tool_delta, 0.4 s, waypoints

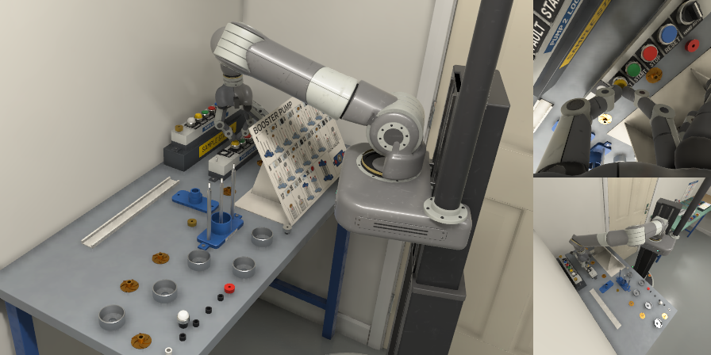R -44 935 1754, 7 100 2, 98 -7 17, 0, tips 0 -12 176, 30 124 157, 0 9 179, -30 123 159. Base. Camera 1903, 3 53 85, 100 -6 0

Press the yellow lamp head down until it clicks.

R499499510t500505498i500493506m500491496r500490508 B500500500
